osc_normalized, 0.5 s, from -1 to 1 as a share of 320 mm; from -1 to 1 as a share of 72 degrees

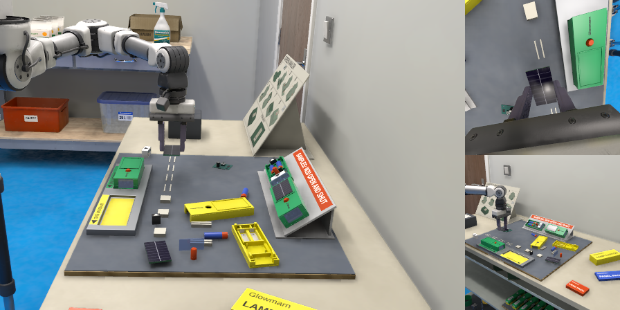R 623 68 924, 0 0 -100, -100 -1 0, 41. Base. Camera 695 -1172 1346, 6 94 -33, 100 -5 5

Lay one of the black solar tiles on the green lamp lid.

[-0.280, -0.005, -0.037, 0.000, -0.002, 0.000, 0.33, 0.000, 0.000, 0.000]
